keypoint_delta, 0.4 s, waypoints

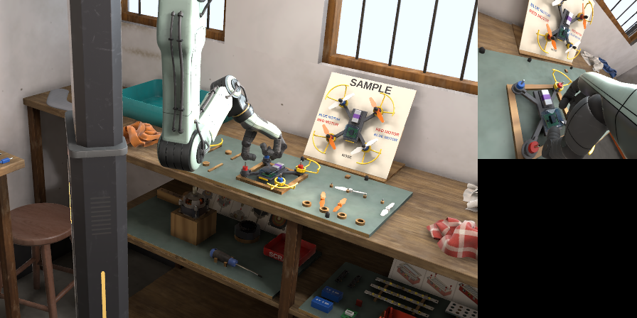R 116 762 1764, 3 100 -3, 98 -2 18, 25, tips 23 26 128, 22 87 130, 8 52 89, -13 48 79. Base. Camera 838, 2 40 92, 100 -6 0

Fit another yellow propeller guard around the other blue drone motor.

R406501629497500494499500518t499500500i500500500m500500500r500500500 B500500500
